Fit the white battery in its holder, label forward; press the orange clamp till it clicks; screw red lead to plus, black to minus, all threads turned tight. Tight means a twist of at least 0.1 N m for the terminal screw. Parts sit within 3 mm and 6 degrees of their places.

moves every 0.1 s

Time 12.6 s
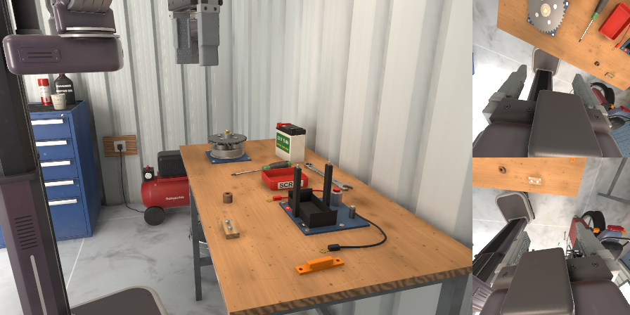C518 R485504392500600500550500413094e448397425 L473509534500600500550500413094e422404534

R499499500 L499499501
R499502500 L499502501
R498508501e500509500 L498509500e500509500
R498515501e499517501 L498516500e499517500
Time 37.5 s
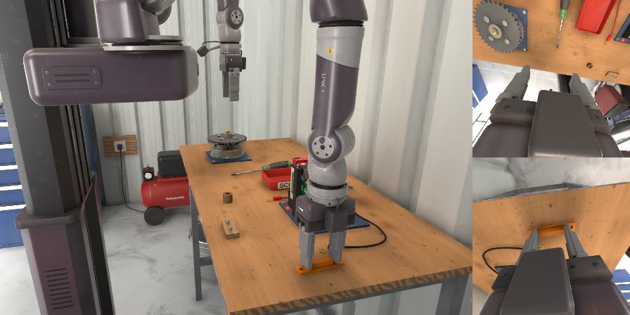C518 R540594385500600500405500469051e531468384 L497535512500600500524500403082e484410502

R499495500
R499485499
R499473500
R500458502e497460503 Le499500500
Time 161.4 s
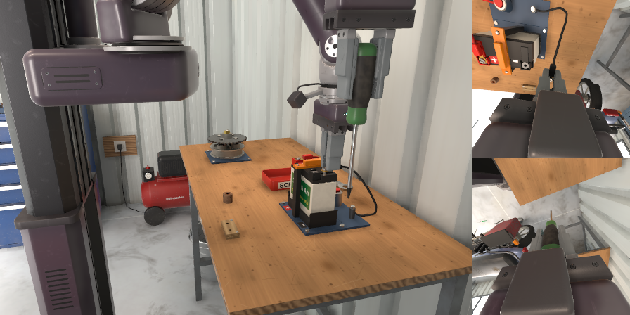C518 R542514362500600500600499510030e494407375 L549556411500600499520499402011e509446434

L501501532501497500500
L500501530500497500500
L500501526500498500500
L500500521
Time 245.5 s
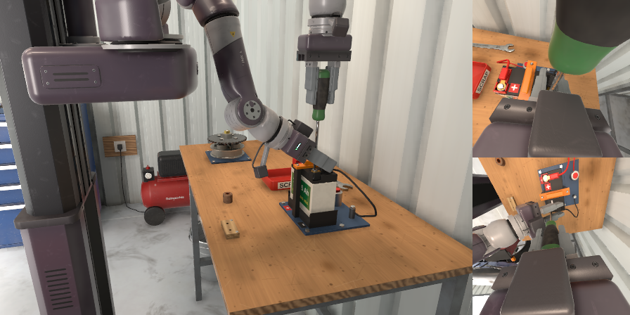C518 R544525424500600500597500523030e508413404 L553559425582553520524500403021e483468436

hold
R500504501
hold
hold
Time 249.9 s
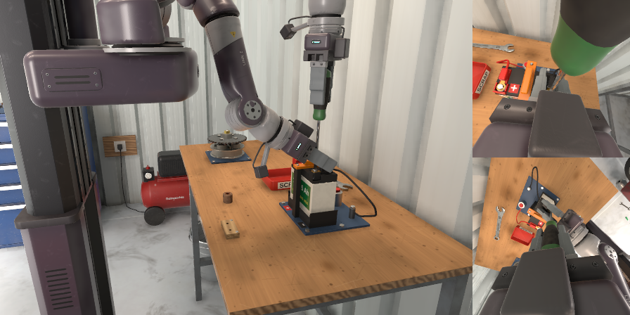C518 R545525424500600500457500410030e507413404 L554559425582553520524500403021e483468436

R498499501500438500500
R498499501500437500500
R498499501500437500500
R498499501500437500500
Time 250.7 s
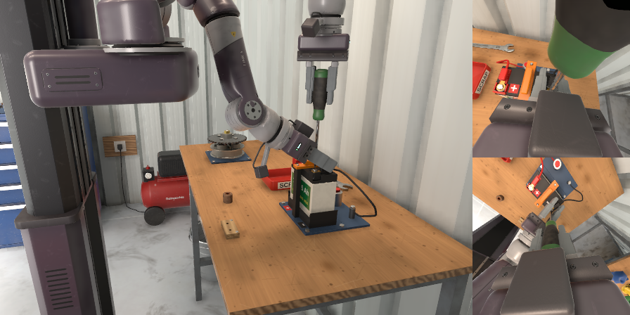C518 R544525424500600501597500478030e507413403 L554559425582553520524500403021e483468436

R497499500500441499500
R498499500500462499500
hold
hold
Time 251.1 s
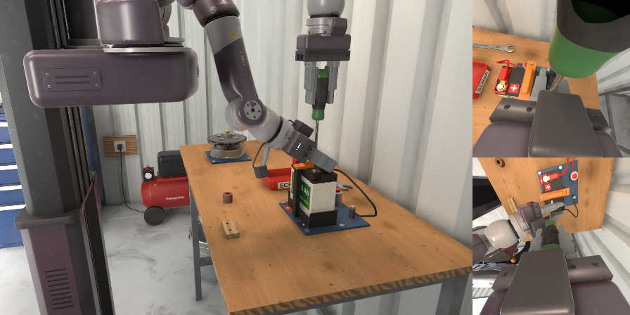C518 R544525424500600501598499522030e506413403 L554559425582553520524500403021e483468436

R499499501500500500500
hold
hold
R498499500
hold
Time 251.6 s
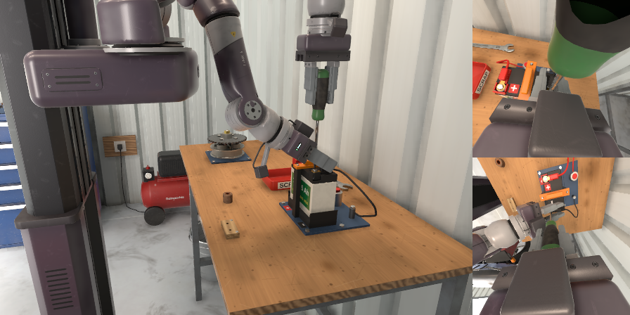C518 R544525424500600501597499522030e506413403 L554559425582553520524500403021e483468436

R498500500
R499501501
R500501501499499500500
R502501502
R504501502
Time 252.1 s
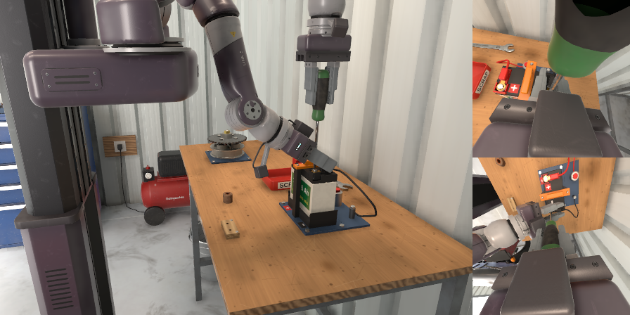C518 R544525424499600501597500523030e507413404 L553559425582553520524500403021e483468436

R505501502
R503502501
R499503500
R497504500
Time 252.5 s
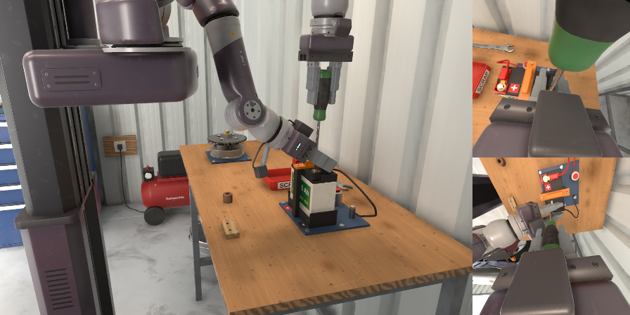C518 R545525424499600500597501523030e508414404 L553559425582553520524500403021e483468436

R497504500
hold
hold
hold
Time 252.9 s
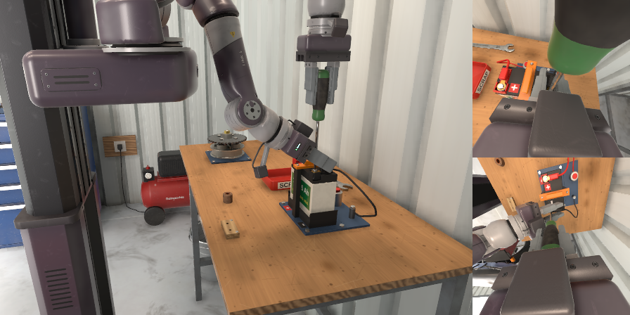C518 R544525424500600501597500523030e507413404 L553559425582553520524500403021e483468436

R499501500
R498498500
R500498500
R501498501
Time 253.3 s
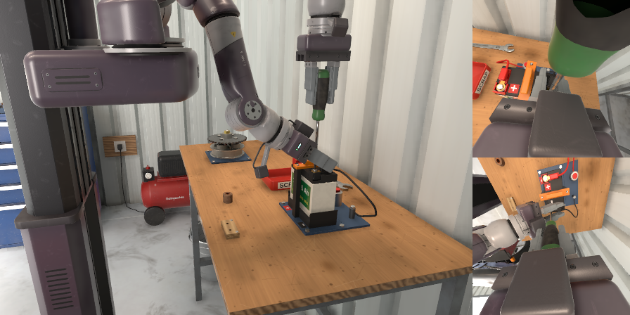C518 R544525424500600501597500523030e507413403 L554559425582553520524500403021e483468436

R501500502
R499501501
R497501500
R494501499
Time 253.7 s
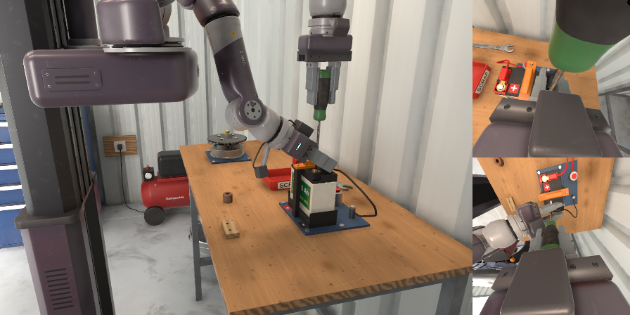C518 R545525424500600501597500523030e507413404 L554559425582553520524500403021e483468436

R493501499
R493501499
R497502500
R501503501
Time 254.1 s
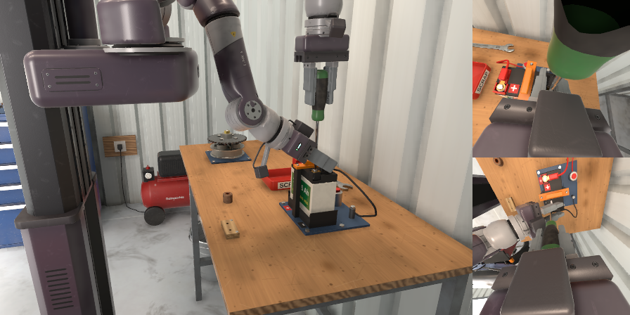C518 R544525424502600501597498523030e506413403 L554559425582553520524500403021e483468436

R501503501
hold
hold
R499502500500523499500
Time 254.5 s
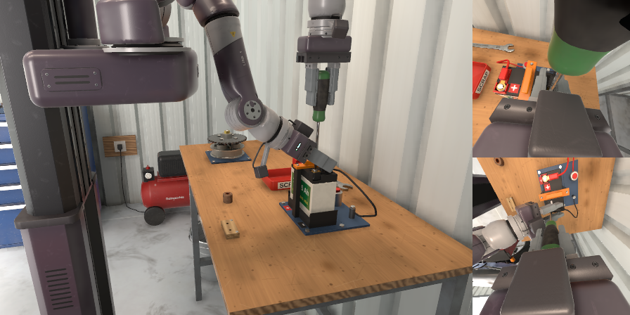C518 R544526424500600500597500523030e507413404 L553559425582553520524500403021e483468436

R499502500500545500500
R500502500500556500500
R500502500500556499500
R499502500500556499500
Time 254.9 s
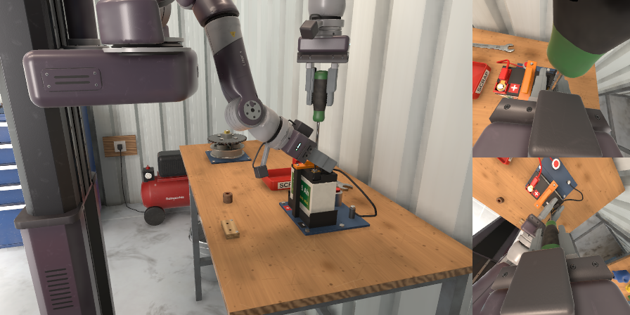C518 R544526424500600501589500455030e507413404 L553559425582553520524500403021e483468436

R500502500499557499500
R500502500499557499500
R500502500499557499500
R500502499500557499500
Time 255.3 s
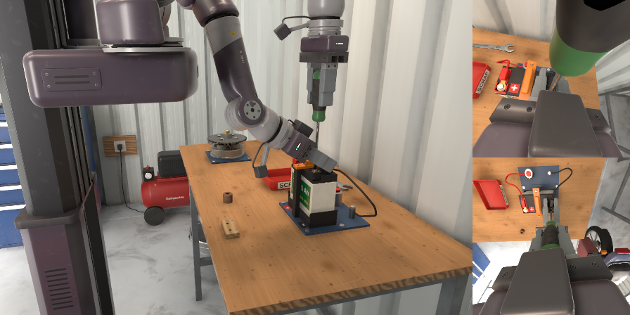C518 R544526424500600500529500404030e507414404 L553559425582553520524500403021e483468436

R500502499500557499500
R500502499499557499500
R499502499499556499500
R499502499499556499500
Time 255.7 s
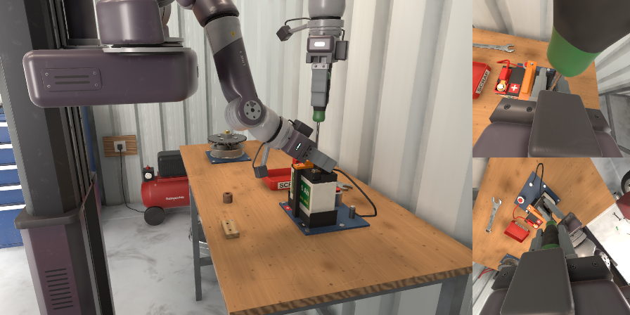C518 R544526424500600500452500413030e507414404 L553559425582553520524500403021e483468436

R499502499499557500500
R499502499499557500500
R499501498499552500500
R498499499499530500500
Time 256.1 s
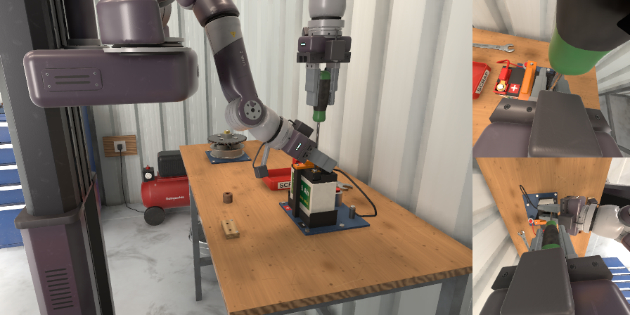C518 R545526424500600500404500472030e507414404 L554559425582553520524500403021e483468436

R498496499498503500500
R498495500499473500500
R498496500500451500500
R499498500500440500500
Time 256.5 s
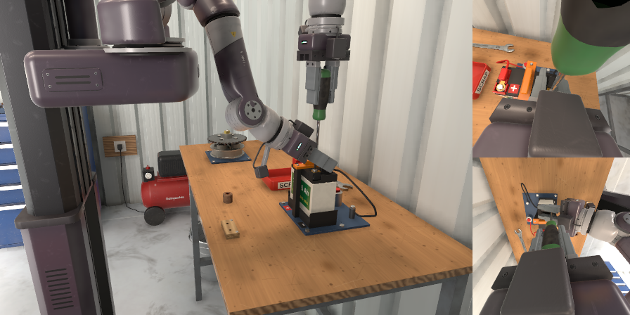C518 R544525424500600499416500447030e507413404 L554559425582553520524500403021e483468436

R499499501500438500500
R499499501500437500500
R499499501500438500500
R498499501500438500500
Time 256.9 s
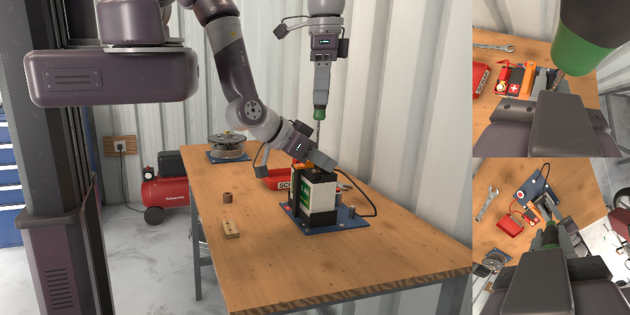C518 R545525424501600500489500401030e506413404 L554559425582553520524500403021e483468436

R498499501500437500500
R498499501500437500500
R498499500500438500500
R498499500500438500500
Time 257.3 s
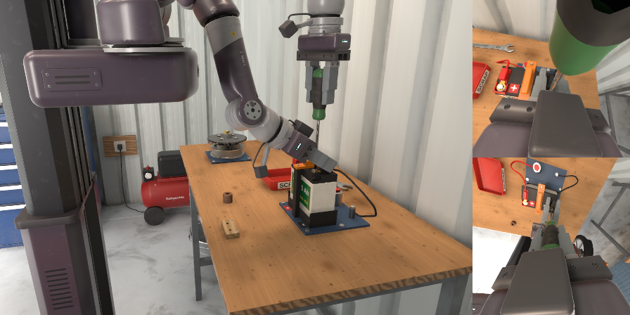C518 R544525424501600501571500429030e506413404 L554559425582553520524500403021e483468436

R498499500500438500500
R498500501499437500500
R498500501500441500500
R498499501500462500500
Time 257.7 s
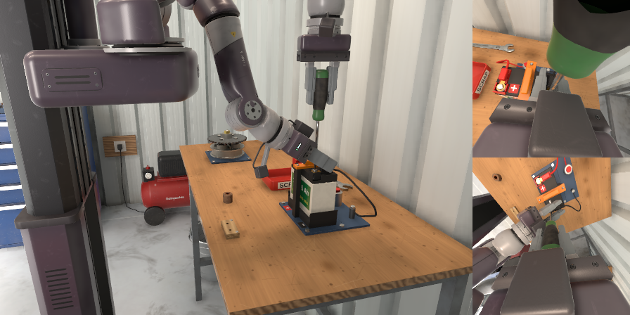C518 R544525424500600501600500509030e507413404 L554559425582553520524500403021e483468436

R498499500
hold
R498499500500500500500
hold
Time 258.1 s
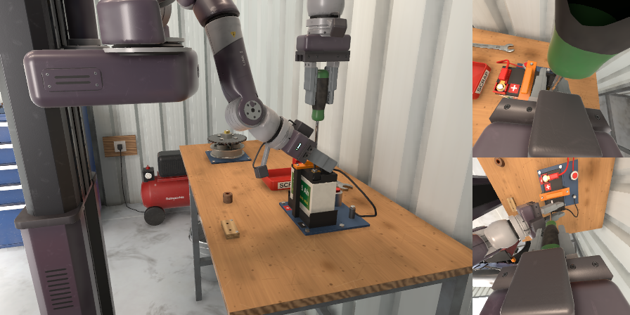C518 R544525424500600501598500522030e507413404 L554559425582553520524500403021e483468436

hold
R499499501
hold
R499500501
R499501501500499499500
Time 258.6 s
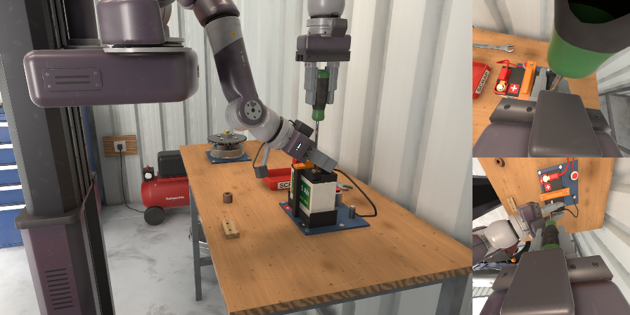C518 R544525424500600501598500522030e507413404 L554559425582553520524500403021e483468436

R501500501
R503500501
R505500502
R504501502
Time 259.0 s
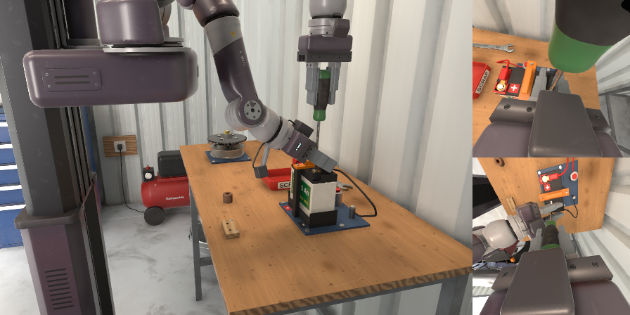C518 R545525424499600501597501523030e508413404 L553559425582553520524500403021e483468436

R500502501
R497503500
R496502500
hold
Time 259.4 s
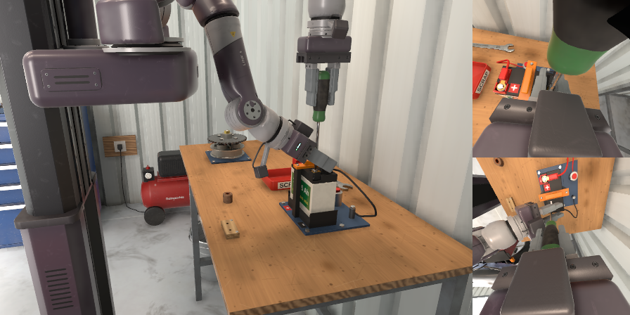C518 R544526424501600501597499523030e507413404 L553559425582553520524500403021e483468436

hold
hold
R499501500500523500500
R499502500500545500500
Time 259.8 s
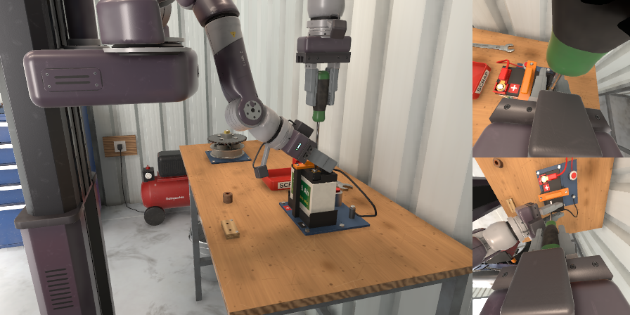C518 R544526424501600501599499512030e507413404 L554559425582553520524500403021e483468436

R499502500500556500500
R499502500500556500500
R500502500500557500500
R500502500500557500500
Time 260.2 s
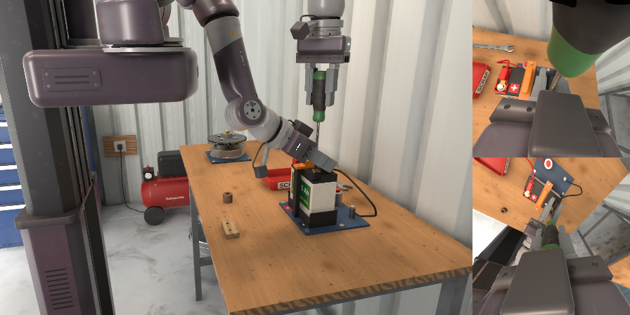C518 R544526424501600500578500438030e507413404 L553559425582553520524500403021e483468436

R499502500500557499500
R499502500499556499500
R499502500499557499500
R500502499500557499500
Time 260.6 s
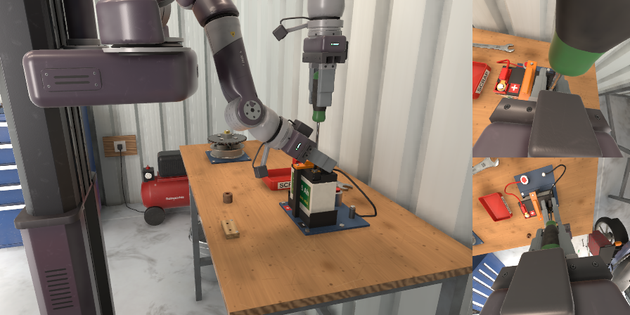C518 R544526424501600499510499400030e507414404 L553559425582553520524500403021e483468436

R500502499500557499500
R500502499500557500500
R499502499499556499500
R499502500499557499500
